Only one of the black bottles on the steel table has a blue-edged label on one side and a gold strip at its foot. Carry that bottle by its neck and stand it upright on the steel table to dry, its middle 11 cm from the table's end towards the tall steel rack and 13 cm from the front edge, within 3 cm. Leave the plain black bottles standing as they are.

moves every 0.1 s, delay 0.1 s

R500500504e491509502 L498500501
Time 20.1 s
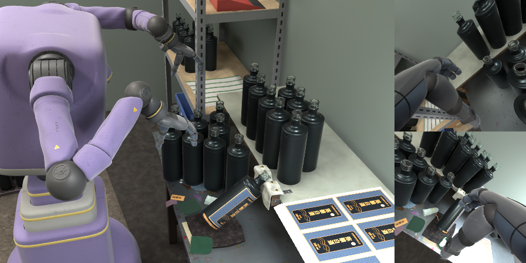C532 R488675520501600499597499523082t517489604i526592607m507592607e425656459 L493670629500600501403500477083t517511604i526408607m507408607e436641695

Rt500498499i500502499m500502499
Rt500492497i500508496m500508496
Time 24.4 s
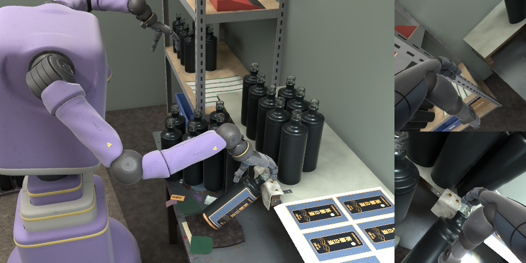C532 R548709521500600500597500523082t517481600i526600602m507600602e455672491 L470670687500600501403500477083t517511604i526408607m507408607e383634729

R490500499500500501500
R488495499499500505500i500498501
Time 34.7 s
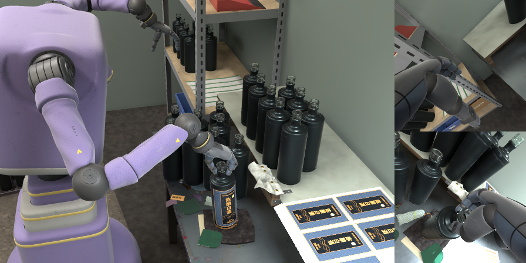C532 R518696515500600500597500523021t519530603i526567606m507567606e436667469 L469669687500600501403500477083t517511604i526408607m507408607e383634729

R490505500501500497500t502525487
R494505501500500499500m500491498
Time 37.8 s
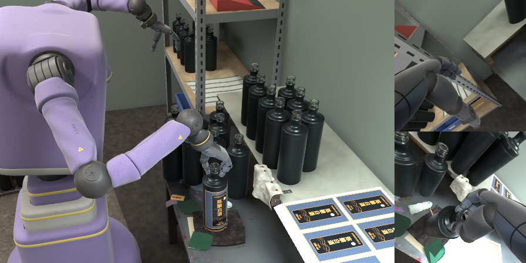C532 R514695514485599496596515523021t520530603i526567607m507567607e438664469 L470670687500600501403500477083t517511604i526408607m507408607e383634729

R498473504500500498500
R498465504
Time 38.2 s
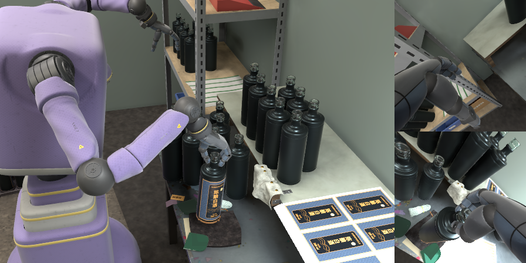C532 R514682515488599496596513523020t520532602i526568607m507568607e441660468 L470670687500600501403500477083t517511604i526408607m507408607e383634729

R497468504501500498500
R498475503
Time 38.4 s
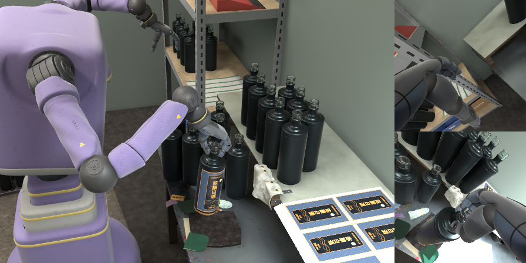C532 R513677515489599497597512523020t520532602i526568607m507568607e442659468 L470670687500600501403500477083t517511604i526408607m507408607e383634729

R499484503
R499492503
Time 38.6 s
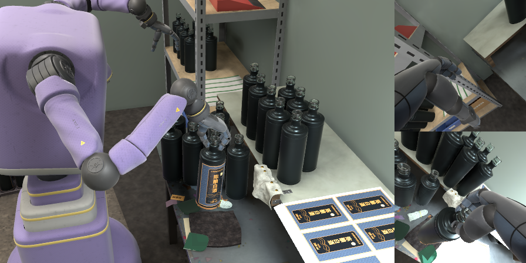C532 R513672516490599497597511523020t520532602i526568607m507568607e444657469 L470670687500600501403500477083t517511604i526408607m507408607e383634729

hold
R499498502
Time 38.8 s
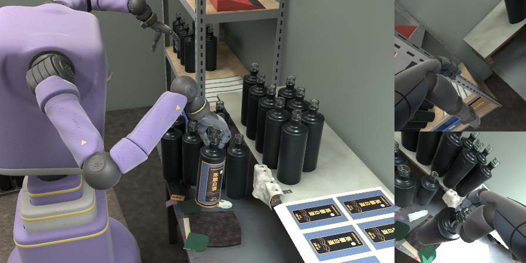C532 R513671516489599497597511523020t520532602i526568607m507568607e444657469 L470670687500600501403500477083t517511604i526408607m507408607e383634729

R499498502
Rt500525485
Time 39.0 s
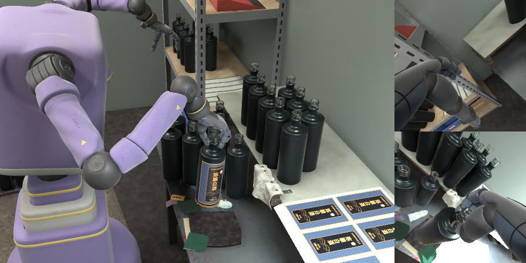C532 R513671516489599497597511523020t520532602i526568607m507568607e444657469 L470670687500600501403500477083t517511604i526408607m507408607e383634729

hold
R499498503
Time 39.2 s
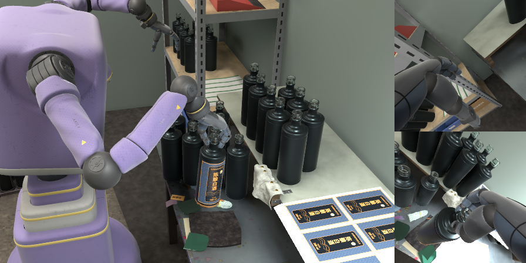C532 R513671516489599497597511523020t519532602i526568607m507568607e444657469 L470670687500600501403500477083t517511604i526408607m507408607e383634729

R498498504
hold
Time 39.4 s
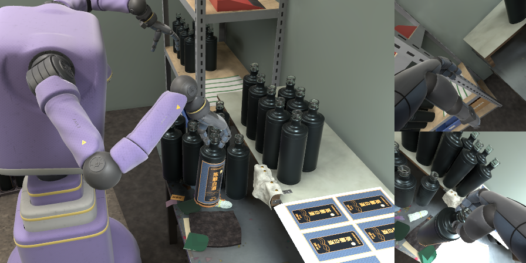C532 R513671516489599497597511523020t519532602i526568607m507568607e445657469 L470670687500600501403500477083t517511604i526408607m507408607e383634729

hold
R499499502
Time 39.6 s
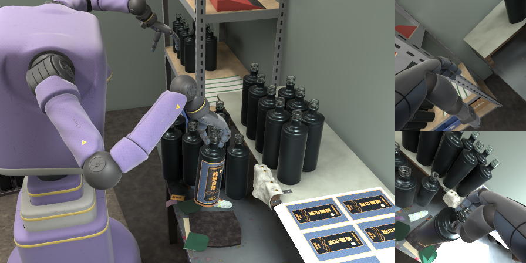C532 R513671516489599497597511523020t519532602i526568607m507568607e445657469 L470670687500600501403500477083t517511604i526408607m507408607e383634729

hold
hold
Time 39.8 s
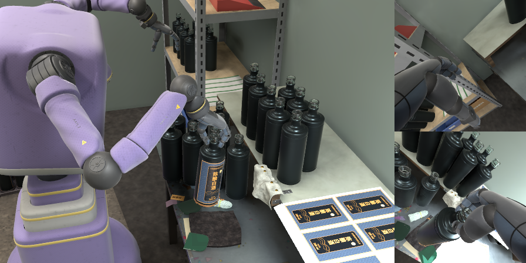C532 R513671516489599497597511523020t519532602i526568607m507568607e445657469 L470670687500600501403500477083t517511604i526408607m507408607e383634729

hold
hold
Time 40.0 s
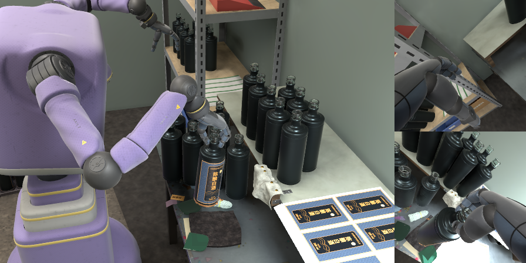C532 R513671516489599497597511523020t519532602i526568607m507568607e445657469 L470670687500600501403500477083t517511604i526408607m507408607e383634729

hold
hold
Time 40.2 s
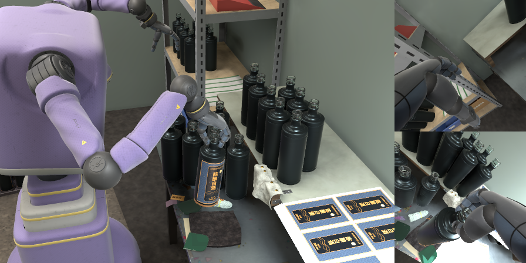C532 R513671516489599497597511523020t519532602i526568607m507568607e445657469 L470670687500600501403500477083t517511604i526408607m507408607e383634729

R499492502500500499500
R498484503
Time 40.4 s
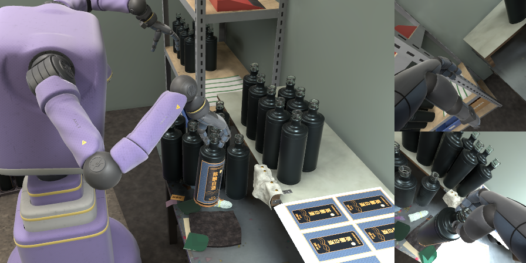C532 R513670516490599497597510523020t519532602i526568607m507568607e445657469 L470670687500600501403500477083t517511604i526408607m507408607e383634729

R498472505500500498500
R498462507
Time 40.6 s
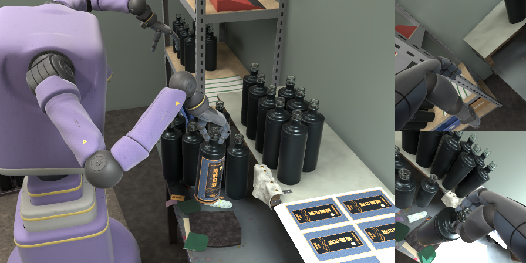C532 R513667517491600497597510523020t519532602i526568607m507568607e445656469 L470670687500600501403500477083t517511604i526408607m507408607e383634729

R497454507501500498500
R497449508501500497500e511478499
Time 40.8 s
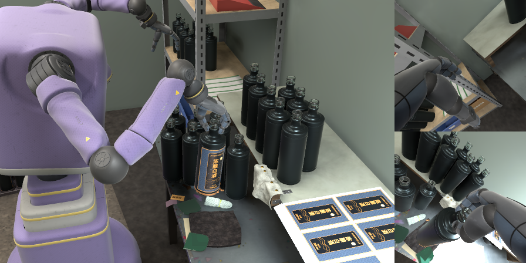C532 R512656518493600498597508523020t519532602i526568607m507568607e451652471 L470670687500600501403500477083t517511604i526408607m507408607e383634729

R497445509501499497500e509468495
R497444509501499497500e507463494
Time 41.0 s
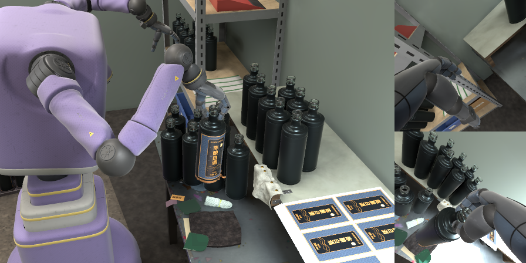C532 R512647519495600498597506523020t519532602i526568607m507568607e453649472 L470670687500600501403500477083t517511604i526408607m507408607e383634729

R496445509500500497500e506463496
R496447511500500498500e505464498
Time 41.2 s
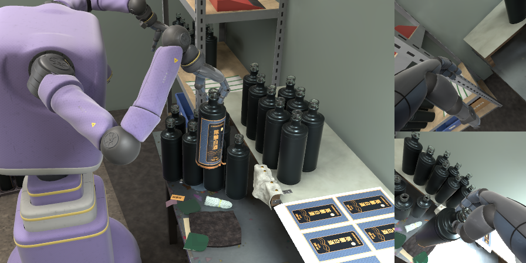C532 R511633521497600499597503524020t519533602i526568607m507568607e458637473 L470670687500600501403500477083t517511604i526408607m507408607e383634729

R495449519501500498500e506465502
R492453527501500497500e507467506
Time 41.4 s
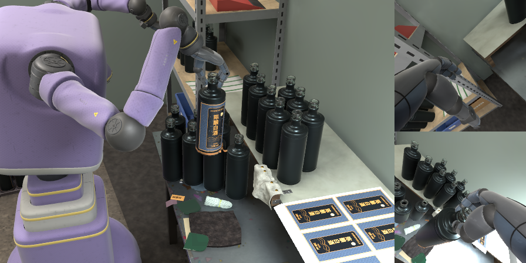C532 R510622524498600499597502523020t519533602i526568607m507568607e461628475 L470670687500600501403500477083t517511604i526408607m507408607e383634729

R490462537e508469510
R489470545501500498500e505470509
